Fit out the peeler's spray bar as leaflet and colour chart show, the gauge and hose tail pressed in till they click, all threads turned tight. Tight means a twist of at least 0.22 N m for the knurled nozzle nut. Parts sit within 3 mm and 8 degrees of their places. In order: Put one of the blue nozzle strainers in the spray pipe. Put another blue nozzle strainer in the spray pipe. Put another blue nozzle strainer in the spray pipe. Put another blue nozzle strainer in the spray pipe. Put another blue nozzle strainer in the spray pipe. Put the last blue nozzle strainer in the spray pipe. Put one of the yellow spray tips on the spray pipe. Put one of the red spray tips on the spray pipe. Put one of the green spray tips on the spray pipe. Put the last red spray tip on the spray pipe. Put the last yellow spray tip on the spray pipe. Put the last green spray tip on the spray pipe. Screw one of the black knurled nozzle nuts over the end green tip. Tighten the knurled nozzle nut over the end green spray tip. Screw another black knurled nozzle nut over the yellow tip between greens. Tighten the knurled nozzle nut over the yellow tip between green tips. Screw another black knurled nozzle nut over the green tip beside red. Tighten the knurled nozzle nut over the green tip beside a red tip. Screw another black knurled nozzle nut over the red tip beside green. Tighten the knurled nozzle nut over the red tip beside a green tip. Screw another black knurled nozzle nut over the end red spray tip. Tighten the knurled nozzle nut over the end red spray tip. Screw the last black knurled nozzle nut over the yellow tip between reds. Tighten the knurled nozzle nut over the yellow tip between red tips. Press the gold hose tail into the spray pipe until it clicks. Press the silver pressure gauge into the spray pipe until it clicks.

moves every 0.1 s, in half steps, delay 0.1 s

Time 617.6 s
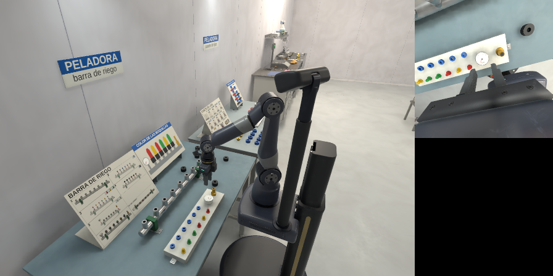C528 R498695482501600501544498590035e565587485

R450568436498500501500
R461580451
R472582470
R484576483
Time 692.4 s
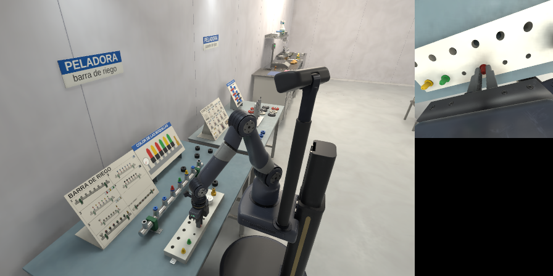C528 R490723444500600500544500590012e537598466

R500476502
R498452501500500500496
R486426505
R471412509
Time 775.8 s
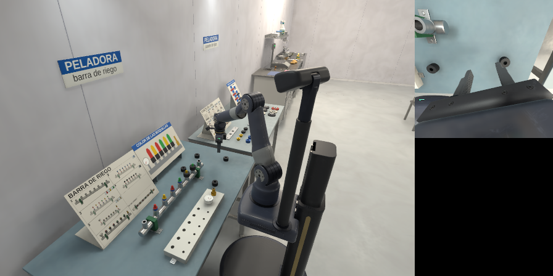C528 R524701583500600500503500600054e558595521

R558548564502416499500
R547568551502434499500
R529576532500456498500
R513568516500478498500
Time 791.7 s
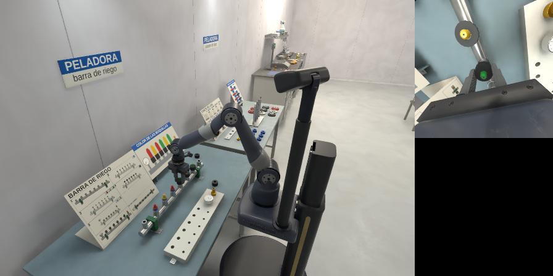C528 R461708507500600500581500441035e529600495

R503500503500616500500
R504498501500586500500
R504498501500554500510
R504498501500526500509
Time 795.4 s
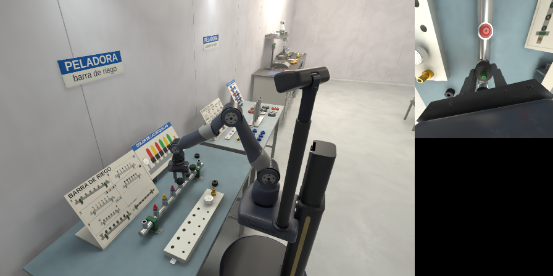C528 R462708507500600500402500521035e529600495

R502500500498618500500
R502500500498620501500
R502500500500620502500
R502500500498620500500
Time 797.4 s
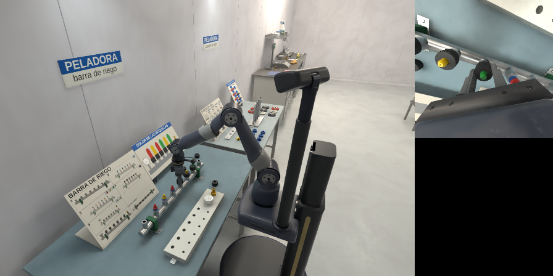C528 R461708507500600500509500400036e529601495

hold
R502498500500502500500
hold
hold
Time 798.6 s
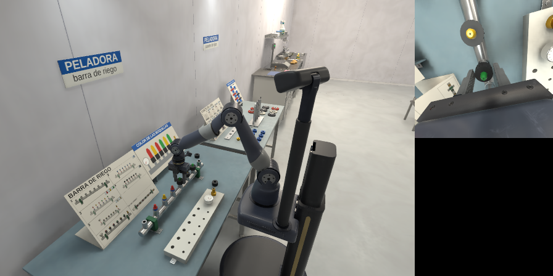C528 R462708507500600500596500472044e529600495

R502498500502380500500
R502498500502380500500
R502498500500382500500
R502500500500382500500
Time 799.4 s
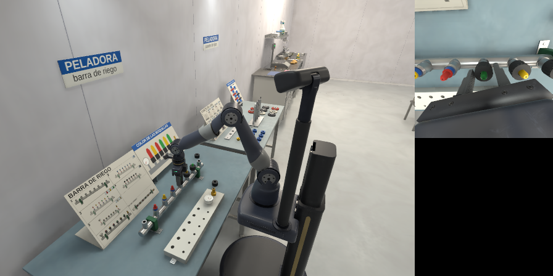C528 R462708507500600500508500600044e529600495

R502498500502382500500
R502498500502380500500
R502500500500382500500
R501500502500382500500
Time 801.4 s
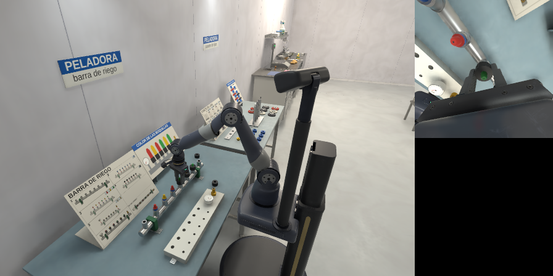C528 R462708507500600500437500577036e529600495

R504500501498620500500
R504500501498620500500
R504500501498622501500
R504500501498620501500
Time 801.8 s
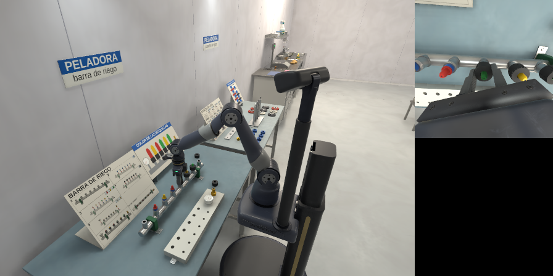C528 R462708507500600501521499598036e529601494

R504500501498620501500
R504500501498622501500
R504500501498622501500
R504500501498618501500
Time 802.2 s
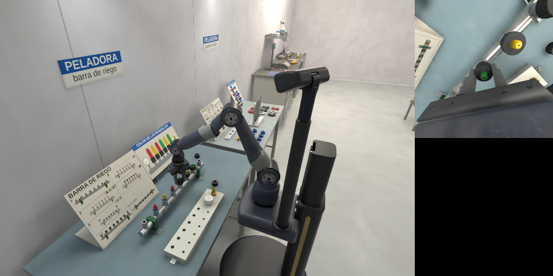C528 R462708507500600501590499544036e529601494

R504500501498620501500
R503500503498618501500
R503498503498600501500
R504498501500580502500
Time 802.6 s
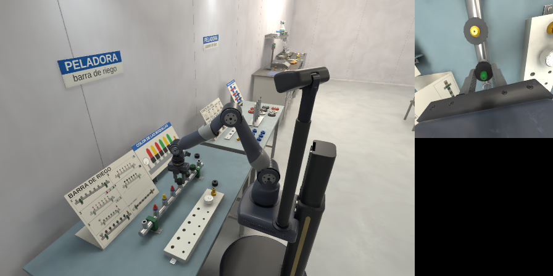C528 R462709507501600500591500459036e529601495

R504498501500560502500
R504498501500540500500
R504498501500522500500
hold
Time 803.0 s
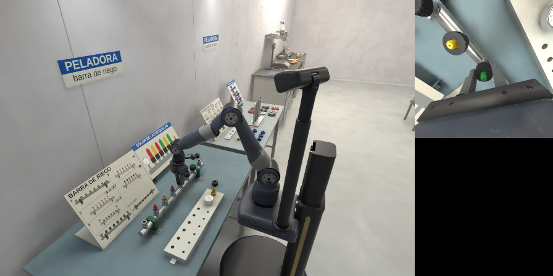C528 R462709507500600500564500423035e529600495

R502498500
hold
R502498500500504500500
R502498500500520500500
R502498500500536500500
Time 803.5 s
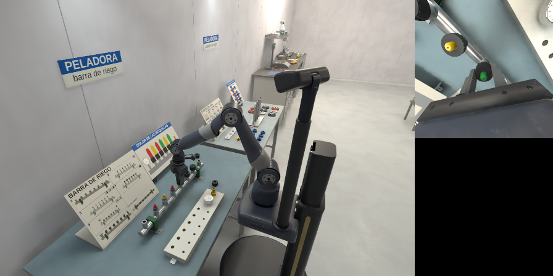C528 R462709507500600500561500421035e529601495

R502498500500530500500
hold
hold
R502498500500506502519
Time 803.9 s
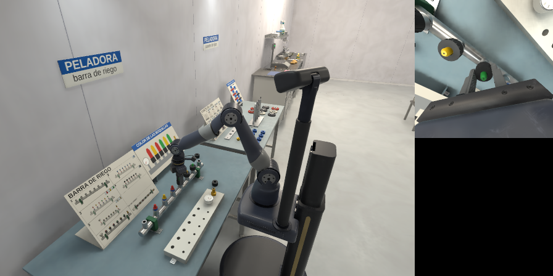C528 R462709507500600500549500413035e529601495

hold
R502498500500504500500
R502500500
R502496500
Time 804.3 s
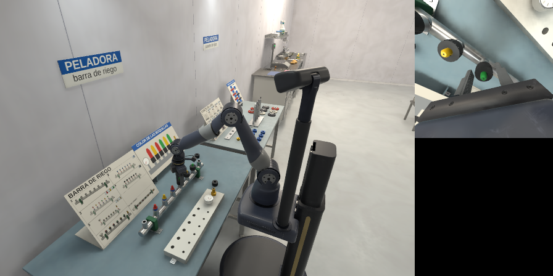C528 R462708507500600500547500412054e529600495

R502476500
R503452503
R504430509500494500500
R506422518500482500500
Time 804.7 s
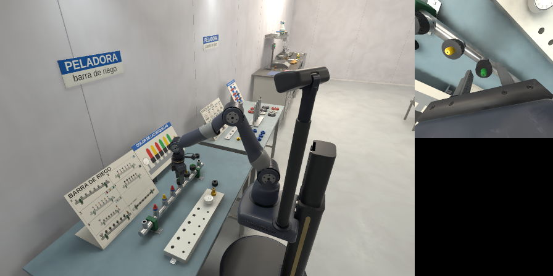C528 R462702507500600500547500412054e533598494

R510440542500460500500
R514470567500440500500
R518494591500420500500
R521506604502406500500
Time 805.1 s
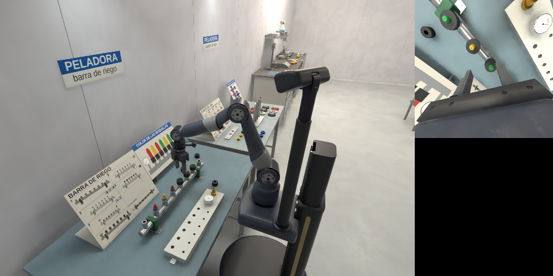C528 R464691518500600500574500433054e537596498

R524512611502400500500
R524514609502400500500
R524514611502398500500
R524512609502398500500
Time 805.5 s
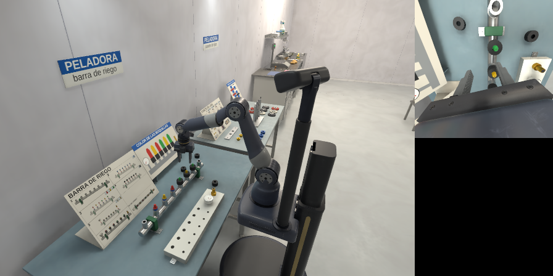C528 R468694538500600500600500491054e537598506

R524514609502398499500
R523514607502400499500
R523512607502400500500
R524512609502400500500
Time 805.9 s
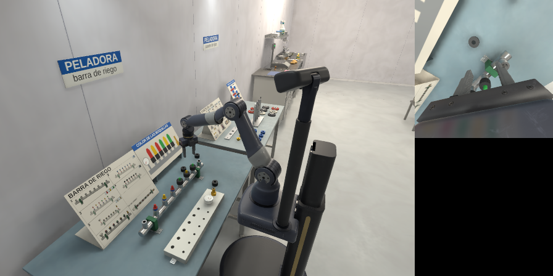C528 R474697565500600499573500569054e535604520

R525512607502400500500
R524514609502398500500
R523516607504400501500
R522524602504404499500
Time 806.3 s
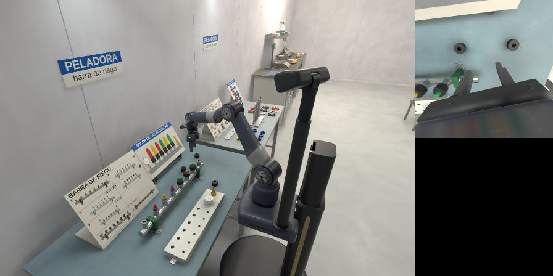C528 R478700585500600499516501599054e534610530

R520544592502414499500
R516566574502428500500
R511576548502454500500
R506574524502476500500
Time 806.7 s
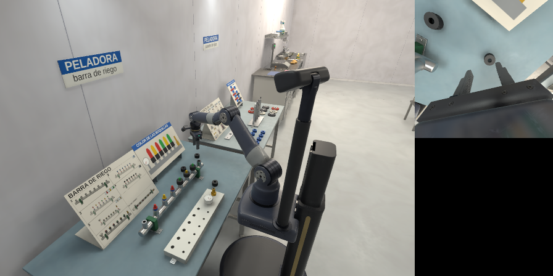C528 R482709605500600499454501589054e532623543

R502556509502490500500
R502534500
R502516499
R500506498
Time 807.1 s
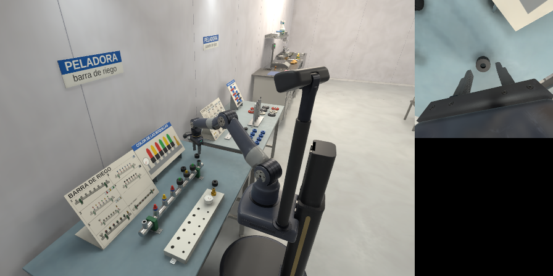C528 R483722609500600500444500583054e530629547

R500502498
R500502498
hold
hold
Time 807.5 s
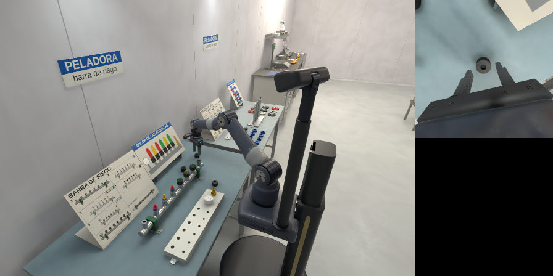C528 R483723609500600500444500583054e530630548

hold
hold
hold
R501496496
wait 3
R502512499
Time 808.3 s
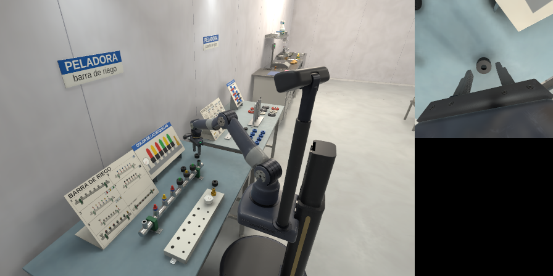C528 R483723608500600500444500583054e530629547

R502526499
R502530499
R500526498
R500518498
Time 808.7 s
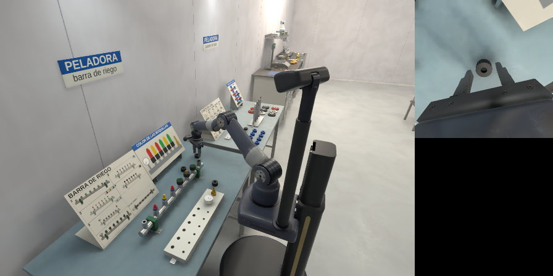C528 R483728608500600500444500583054e529631548

R500510498500500500474
R502504499
hold
hold
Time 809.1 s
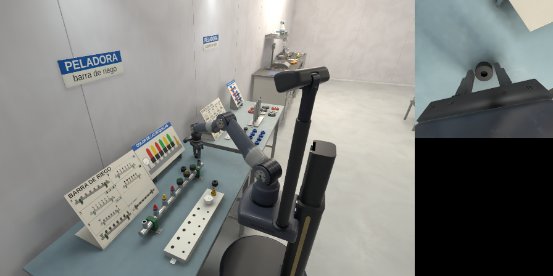C528 R483731608500600500444500583044e528633549

hold
hold
R500494498500500500492
R500476498500498500500
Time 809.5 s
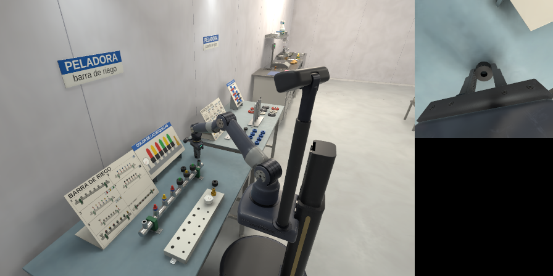C528 R483731608500600500444500583035e528633549

R500452494500496500500
R497426479500488500500
R493412461500480500500
R487418437500466500500
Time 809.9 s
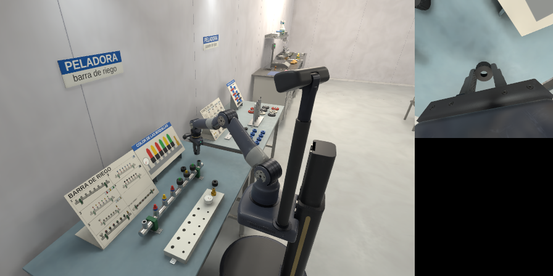C528 R482717604500600500437500578035e530624544

R482434417500454500500
R477452402500446500500
R477466395500442500500
R477474395498442500500
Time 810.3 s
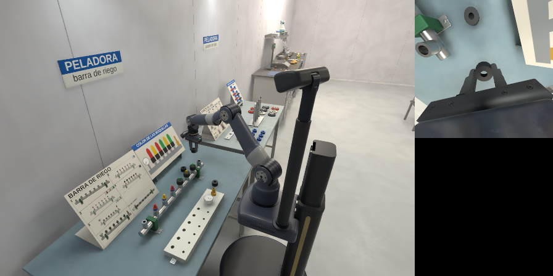C528 R477706587500600501416499554035e532614534

R475474393498442500500
R475474395500442500500
R475474393500440500500
R477474393500440500500
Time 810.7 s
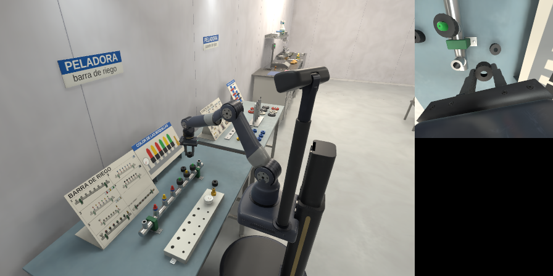C528 R472701564500600501401500512035e533606521

R477474395498442500500
R475474393498442500500
R475474393500440500500
R477474393500440500500
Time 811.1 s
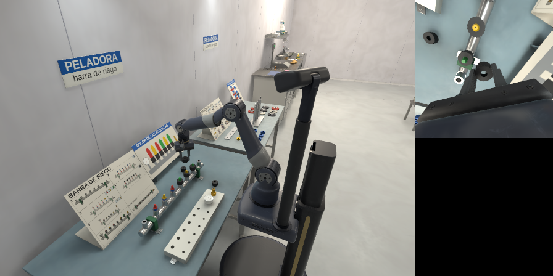C528 R466696541500600500405500468035e534601509

R478474398498442500500
R477474395498442501500
R477476395500442502500
R475474395500442500500
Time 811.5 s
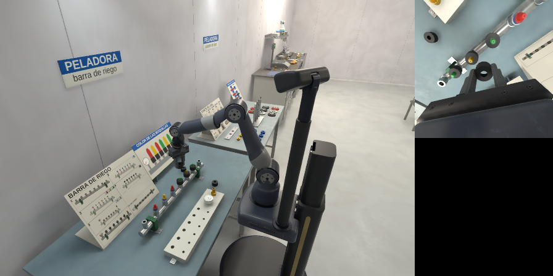C528 R460690516500600501433500426035e535597497

R476476397500444500500
R479484402498446500500
R481492411498450500500
R487518437498464500500
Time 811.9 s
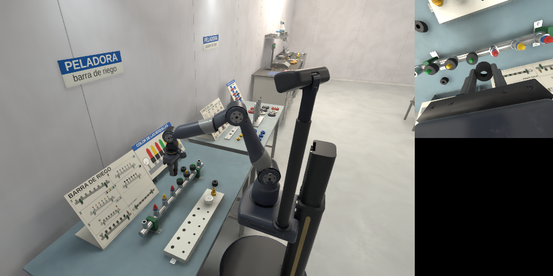C528 R455686495501600500467501405035e533598489

R491538463500478502500
R498540485500490502500
R501528496
R502516500
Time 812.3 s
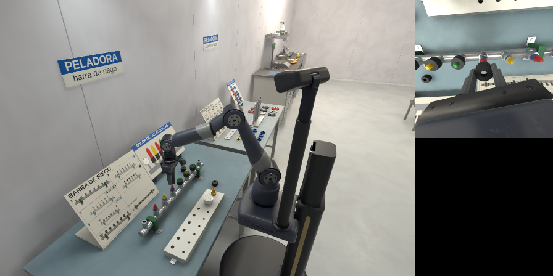C528 R453694489500600500478500403035e530600487

R502510500
hold
hold
hold
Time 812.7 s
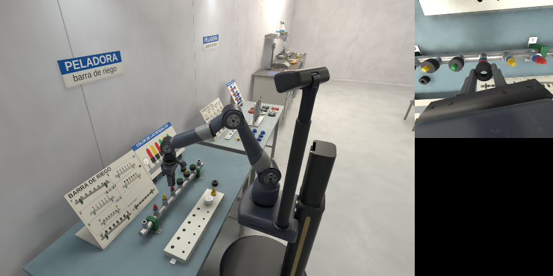C528 R453696489500600500477500403035e529600487

hold
R501500502
R503500503
hold
R503498503
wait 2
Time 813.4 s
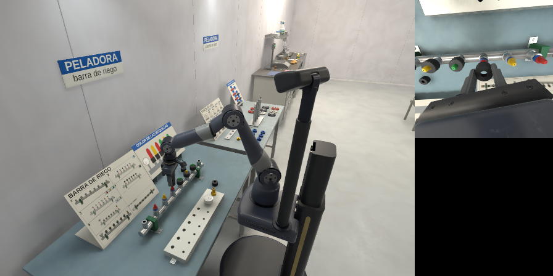C528 R453696490500600500477500403035e529600488

R502512500
R502524500
R502532500
R502532500
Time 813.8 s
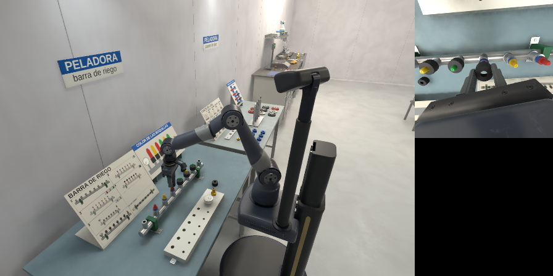C528 R453699490500600500477500403035e528601488

R504530501
R502524500
R502516500
R502510500
